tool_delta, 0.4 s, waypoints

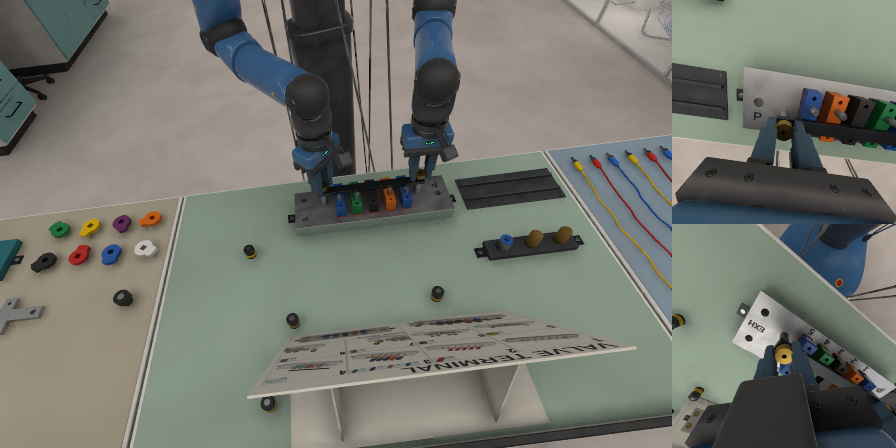R -73 563 531, 0 100 0, 62 0 78, 24. L 150 563 553, 0 100 1, -100 0 -7, 24. Base. Camera 659, -6 80 60, 100 7 0

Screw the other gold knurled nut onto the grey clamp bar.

R500500498500500504489 L500500499500501504489 B500500500
